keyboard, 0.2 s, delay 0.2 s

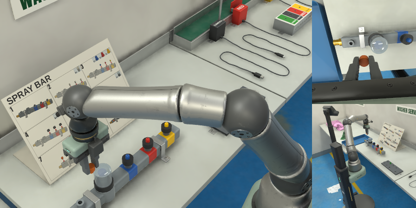R -169 849 710, 1 100 0, 66 0 75, 20. Base. Camera 1047, 0 67 75, 100 0 0

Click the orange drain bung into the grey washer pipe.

> a6 f37 s4 x8
